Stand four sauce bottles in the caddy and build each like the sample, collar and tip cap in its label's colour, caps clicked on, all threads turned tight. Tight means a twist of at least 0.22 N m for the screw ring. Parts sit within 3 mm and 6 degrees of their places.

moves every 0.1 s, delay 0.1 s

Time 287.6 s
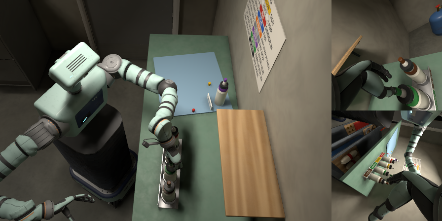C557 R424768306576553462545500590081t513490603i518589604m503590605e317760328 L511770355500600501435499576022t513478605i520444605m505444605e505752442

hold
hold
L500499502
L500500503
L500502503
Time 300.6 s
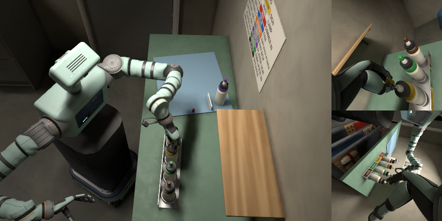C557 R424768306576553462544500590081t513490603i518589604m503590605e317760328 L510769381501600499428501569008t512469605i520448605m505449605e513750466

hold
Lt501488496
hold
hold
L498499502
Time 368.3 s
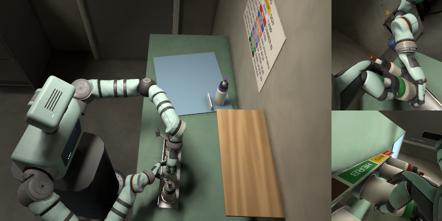C557 R507806359585553493508500600050t512508605i517570605m503571605e428791280 L508785359500600501526500596036t514486605i520438605m506437606e480754442

L498499499500549500500
L498499499500531500500
hold
L498499501500502500500t499476494i498511498m499513496
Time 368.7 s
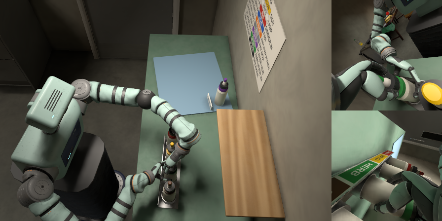C557 R507806359585553493508500600050t512508605i517571605m503571605e428792280 L508785359500600500568500574036t514487605i520438606m506437606e479753428

L498499502t499481496i499509498m499511497
Lt499485497i499507499m500508498
Lt500495499i500502499m501503499
L498499500501500500500t501500500i500499500m501500500
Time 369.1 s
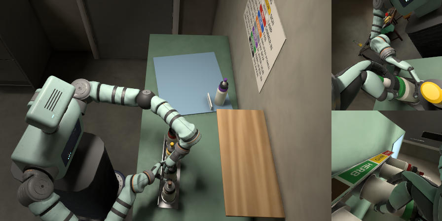C557 R507806359585553493508500600050t512508605i517570605m503571605e428791280 L508785359500600500568500573037t514487605i520438606m505437606e479753428

Lt500501500i500499500m500499500
L498498501500496500500t500501500i500498500m500498500
L498499501500477500500t500502500i500498500m500498500
L499499501500458500500t500505500i500494500m500494500
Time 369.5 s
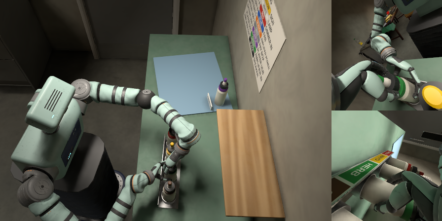C557 R507806359585553493508500600050t512508605i517570605m503571605e428791280 L508785359500600501556499583042t514489605i520435605m506434606e480754433

L499498502500449500500t499504500
L498498502499447500500t499502500
R499498500 L498498500499448499500t499499500
L498498499499448499500
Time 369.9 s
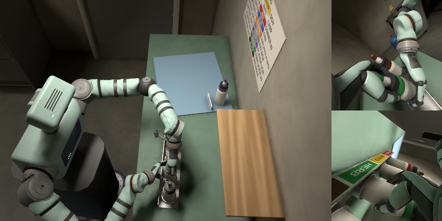C557 R507806359585553493508500600050t512508605i517570605m503571605e428791280 L508785359500600502470498595050t513492605i520430606m506429606e479750449

Rt503535491m501486497 L498498499499448500500
L498498500499448500500
L498498500500447499500
L499497499500447499500
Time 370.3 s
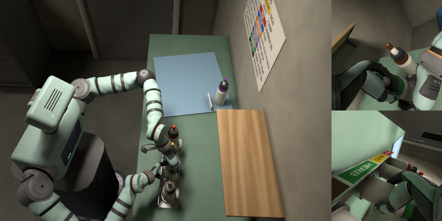C557 R507806359585553493508500600050t512508605i517570605m503571605e428791280 L508786359499600500415499553049t513492605i520430606m506429606e479738446

L499497499500447499500
L499498500501447500500e491470450
L499498500502448500500
L498497500502451499500
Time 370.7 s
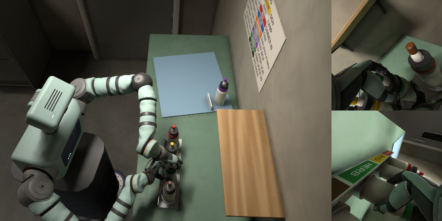C557 R507806359585553493508500600050t512508605i517570605m503571605e428792280 L508786359499600500406499467049t513492605i520430606m506429606e475725426

L498496500501470499500
L498497500501490499500
L498498502500498500500
hold
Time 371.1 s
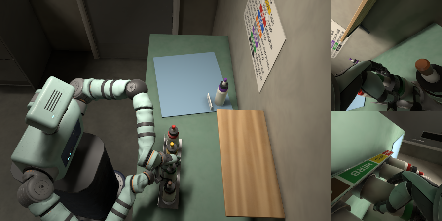C557 R507806359585553493508500600050t513508605i517570605m503571605e428792280 L508785359500600500413500450049t513492605i520430606m506429606e472722418

Lt500498500i500502500m500503500
Lt500496500i500505500m500506500
L500499500t500496500
Lt500496500i500505500m500506500
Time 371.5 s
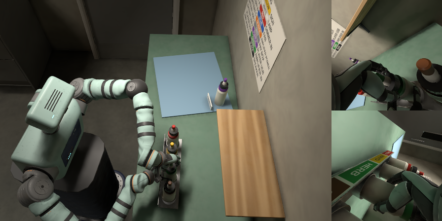C557 R507806359585553493508500600050t513508605i517570605m503571605e428792280 L508785359499600500413500451042t513489605i520434606m506434606e472722418

Lt500496500i500506500m500506500
Lt500501500i500506500m500501500
L499498501500504500500t500495499i499503499m500504498
L499499501500522500500t501484497i499506498m500508497
L499499501500542500500t501475495i499509498m499511497
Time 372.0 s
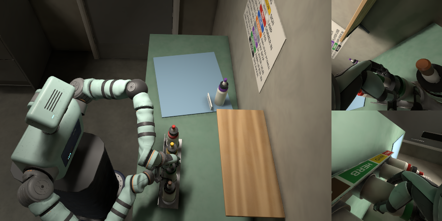C557 R507806359585553493508500600050t513508605i517570605m503571605e428792280 L508785358499600501407500464038t514488605i520437605m506437605e473723422

L499499502499550500500t501479496i499508499m499509498
L499499503499552500500t500478495i499510498m500511497
L499499502499553500500t501477494i498512497m500512496
L499499501499553500500t500476494i498513497m500513496
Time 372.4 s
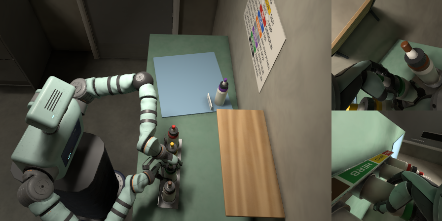C557 R507806359585553493508500600050t513508605i517570605m503571605e428792280 L508785359499600501408499540036t514486604i520437605m505437605e478735442

L499498501499552500500
L499498501499552500500
L500499501499552501500
L500499500500552501500
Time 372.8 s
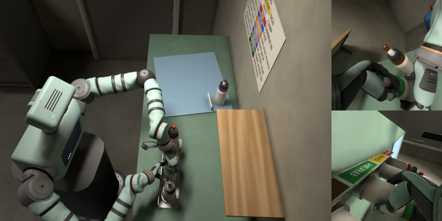C557 R507806359585553493508500600050t512508605i517570605m503571605e428792280 L508785359500600501456499590036t514486604i520437605m505437605e479746451

L500499500499553500500
L499499500499553501500
L498499500500552501500
L498499499500548500500
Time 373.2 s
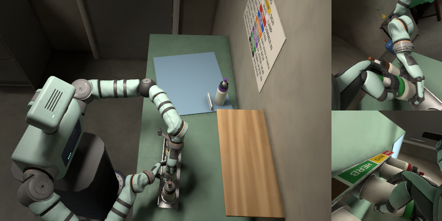C557 R508806359585553493508500600050t512508605i517571605m504571605e428792280 L508786359500600500543500590036t513486604i520437605m505437605e480754438

L498498499499530500500
L498498500500510500500
hold
hold
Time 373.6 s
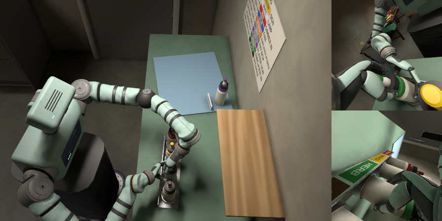C557 R507806359585553493508500600050t512508605i517571605m504571605e428792280 L508786359500600500565500576036t513486604i520437605m505437605e480753430

L498498500t499481496i499509498m500510497
L497498499t500494499i500503499m500503499
Ri501476495m500486497 Lt500501500i500499500m500499500
L498498501500497500500t500501500
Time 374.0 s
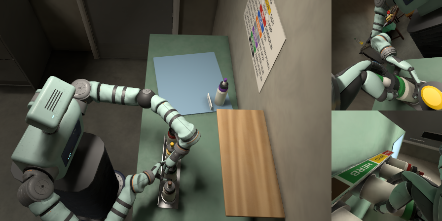C557 R507806359585553493508500600050t512508605i517570605m503571605e428792280 L508785359500600500565500576038t513487604i520437605m505437605e480753430

L499498501500478500500t500501500i500498500m500498500
L499498501500458500500t500501500i500497500m500498500
L498498501500450499500t500505500i500494500m500494500
L498499501500448499500t500504500
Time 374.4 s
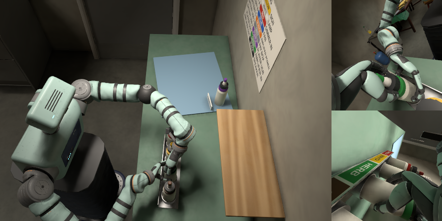C557 R507806359585553493508500600050t513508605i519570605m503571605e428792280 L508786359500600502527498596043t513489604i520434605m505434605e480753444

L499498500499448500500t500502500i500497500m501497500
L499498500499448500500
L498498500499448499500t500499500
L498498500499449499500
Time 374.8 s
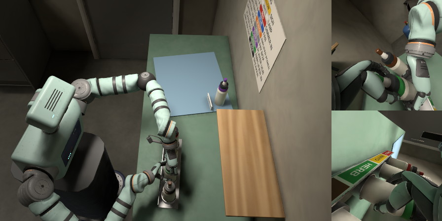C557 R507806359585553493508500600050t513508605i519570605m503571605e428792280 L508786359499600501442499581050t513492605i520430605m505430605e479742450

L499498499500449499500
L499498499500448499500
L499498500500447499500
L499498500501448499500
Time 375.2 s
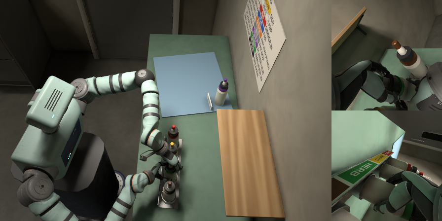C557 R507806359585553493508500600050t513508605i519570605m503571605e428792280 L508786359499600499401499515049t513492605i520430605m506430605e477730437

L499497500502448499500
L498497500501451499500
L498497500501470499500
hold
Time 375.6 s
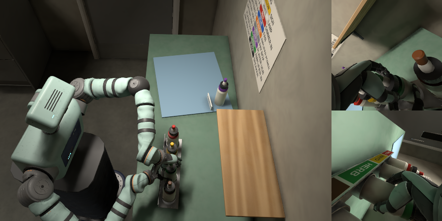C557 R507806359585553493508500600050t513508605i519570605m503571605e428792280 L508785359500600500412500452049t513492605i520430605m506430605e472722419

hold
hold
Lt500497500i500503500m500503500
L499499501t500495500i500505500m500505500
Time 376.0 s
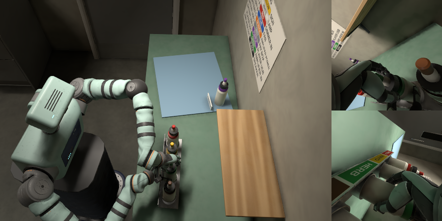C557 R507806359585553493508500600050t513508605i519570605m503571605e428792280 L508785359500600500413500451049t513492605i520430605m506430605e471722418

Li500505500m500505500
Lt500495500i500505500m500505500
Lt500496500i500505500m500501500
L499499501500503500500t500501500i500502500
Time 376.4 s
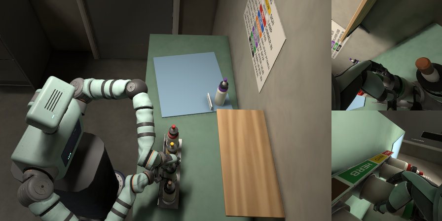C557 R507806359585553493508500600050t513508605i519570605m503571605e428792280 L508785359500600501413500451040t513488605i520436605m506435606e471722418

L499499501500522501500t500491499i500503500m500505499
L499499501499542501500t501481496i499508499m500510497
L499499502499550500500t501473493i499512498m499513496
L499499502499552500500
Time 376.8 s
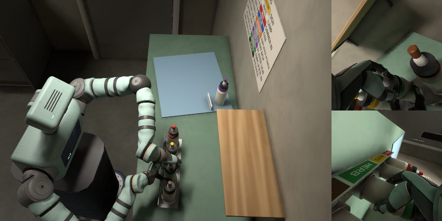C557 R507806359585553493508500600050t513508605i519570605m503571605e428792280 L508786359499600501400499502037t514485604i520436605m505436605e476728433

Rt504535491i498477496 L499498501499553500500t501474493i499514497m499515496e507529544
L499498500499553500500m500515496
L499499501499552500500
L500499501499552500500
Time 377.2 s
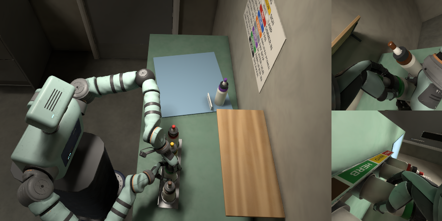C557 R507806359585553493508500600050t513508605i518570605m503571605e428791280 L507786359500600501432499573036t514485604i520437605m505436605e479740449

L501499501499552500500
L500499501499552501500
L499498500500552501500
L499498500499553500500
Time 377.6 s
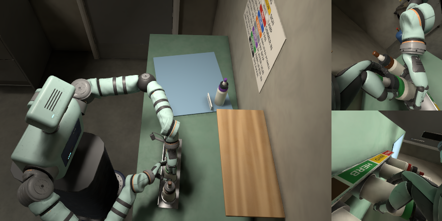C557 R507806359585553493508500600050t513508605i518570605m503571605e428791280 L508786359500600501504499600036t514485604i520437605m505436605e480751447

L499499500499553501500t499474493
L498499500500549501500
L498498499500530500500
L498498499500510500500
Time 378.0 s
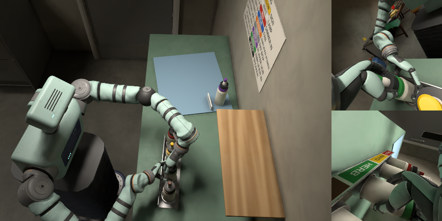C557 R507806359585553493508500600050t513508605i518570605m503571605e428791280 L508786359500600500564500577036t513485604i520437605m505436606e480753430

L498498501500502500500
hold
Rt502535491 Lt501480495i499510498m500511497
Lt500493499i500503499m500504499
